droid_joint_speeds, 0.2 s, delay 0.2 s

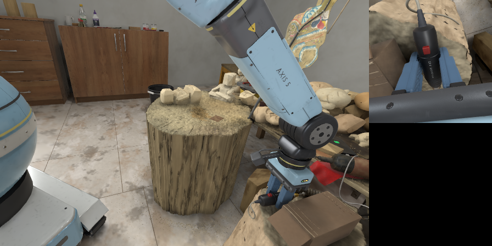R joints -16 94 17 42 -24 47 -4, 936 322 428, 0 0 -100, -60 80 0, 30. Camera 824 -108 818, -33 83 -45, 92 40 6

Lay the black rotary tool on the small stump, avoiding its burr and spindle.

[-0.01, 0.04, 0.00, -0.05, 0.00, 0.01, -0.01, 1.00]
